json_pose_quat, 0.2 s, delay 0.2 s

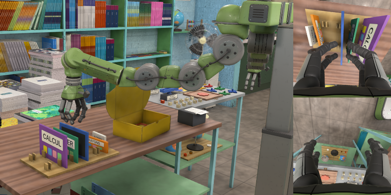R 275 -784 162, 0 0 -100, 0 100 0, 126, tips 18 -74 147, 18 74 147, -18 74 147, -18 -74 147. L 631 440 171, 1 0 -100, 11 99 0, 23, tips 18 20 147, 18 -19 147, -18 -19 147, -18 19 146. Base. Camera -445 1568 675, 52 -82 -25, -84 -55 4
{"right": {"position": [0.275, -0.784, 0.162], "rotation": [0.001, 0.000, -1.000, -0.001], "gripper": 0.126, "thumb": [0.018, -0.074, 0.147], "index": [0.018, 0.074, 0.147], "middle": [-0.018, 0.074, 0.147], "ring": [-0.018, -0.074, 0.147]}, "left": {"position": [0.631, 0.440, 0.171], "rotation": [0.003, 0.057, 0.998, 0.000], "gripper": 0.023, "thumb": [0.018, 0.020, 0.147], "index": [0.018, -0.019, 0.147], "middle": [-0.018, -0.019, 0.147], "ring": [-0.018, 0.019, 0.146]}, "base": [0.000, 0.000, 0.000]}

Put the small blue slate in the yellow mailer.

{"right": {"position": [0.276, -0.784, 0.163], "rotation": [0.001, 0.000, -1.000, 0.000]}, "left": {"position": [0.631, 0.440, 0.136], "rotation": [0.001, 0.061, 0.998, 0.004], "gripper": 0.015, "thumb": [0.018, 0.015, 0.147], "index": [0.018, -0.014, 0.147], "middle": [-0.018, -0.014, 0.147], "ring": [-0.018, 0.015, 0.146]}}
